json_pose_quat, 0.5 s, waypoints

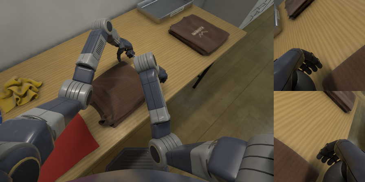R 484 -79 872, -9 10 -99, 69 -71 -13, 52, tips 15 13 124, 21 80 125, 4 80 125, -13 81 121, -27 83 110. L 649 71 871, -9 11 -99, -63 76 14, 52, tips 15 -14 124, 21 -80 126, 4 -80 126, -13 -81 122, -28 -83 109. Base. Head 0 60. Camera 101 1 1448, 49 0 -87, 0 -100 0
{"right": {"position": [0.484, -0.079, 0.872], "rotation": [0.063, -0.924, -0.377, 0.025], "gripper": 0.052, "thumb": [0.015, 0.013, 0.124], "index": [0.021, 0.080, 0.125], "middle": [0.004, 0.080, 0.125], "ring": [-0.013, 0.081, 0.121], "little": [-0.027, 0.083, 0.110]}, "left": {"position": [0.649, 0.071, 0.871], "rotation": [0.025, 0.337, -0.939, -0.068], "gripper": 0.052, "thumb": [0.015, -0.014, 0.124], "index": [0.021, -0.080, 0.126], "middle": [0.004, -0.080, 0.126], "ring": [-0.013, -0.081, 0.122], "little": [-0.028, -0.083, 0.109]}, "base": [0.000, 0.000, 0.000], "head": [0.000, 1.050]}

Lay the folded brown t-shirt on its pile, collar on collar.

{"right": {"position": [0.482, -0.081, 0.852], "gripper": 0.053, "thumb": [0.015, 0.014, 0.124], "index": [0.021, 0.081, 0.125], "middle": [0.004, 0.079, 0.126], "ring": [-0.013, 0.080, 0.121], "little": [-0.027, 0.082, 0.110]}, "left": {"position": [0.647, 0.075, 0.851], "ring": [-0.013, -0.080, 0.122]}, "head": [-0.001, 1.051]}
